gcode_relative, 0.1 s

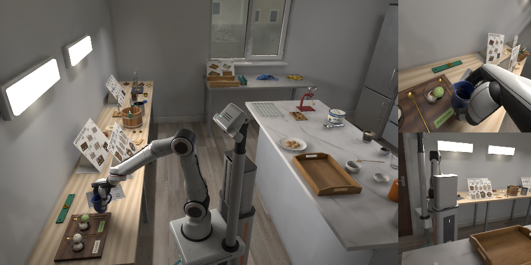R 521 -324 157, 24 7 -97, 25 -97 -1, 63, tips 21 25 177, 30 109 178, 6 110 178, -18 103 173, -39 117 155. Base. Camera 449 968 1242, -33 -82 -47, -93 37 1

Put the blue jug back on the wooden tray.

G91 G1 X-0.3 Y9.8 Z13.4 A0.7 B-2.5 C-0.6 S47.8
